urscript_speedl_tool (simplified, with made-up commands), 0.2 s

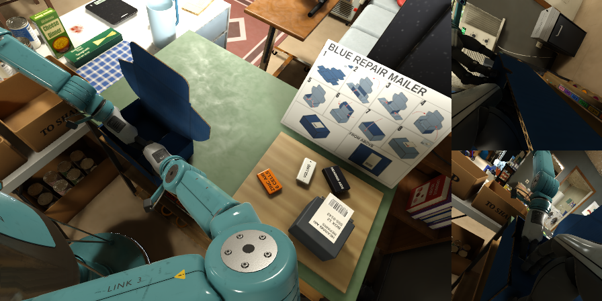R -136 645 312, -14 98 17, -55 -22 81, 46, tips 16 20 124, 21 78 125, 4 84 125. L -212 703 426, 27 92 27, -76 4 65, 61, tips 11 -12 124, 19 -88 125, 4 -88 125. Base. Camera 720, 8 86 50, 100 -9 0

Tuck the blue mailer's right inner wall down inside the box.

right: speedl(in_tool([-0.018, -0.006, 0.038, -0.01, -0.10, -0.44]), a=5)
right: rq_move(110)
right: set_thumb([-0.007, -0.079, 0.012])
right: set_index([0.000, 0.042, 0.007])
right: set_middle([0.000, -0.006, 0.003])
left: speedl(in_tool([0.000, 0.000, 0.000, 0.00, 0.00, 0.00]), a=5)
left: rq_move(81)
left: set_thumb([0.000, 0.000, 0.000])
left: set_index([0.000, 0.000, 0.000])
left: set_middle([0.000, 0.000, 0.000])
set_base([0.000, 0.000, 0.00])
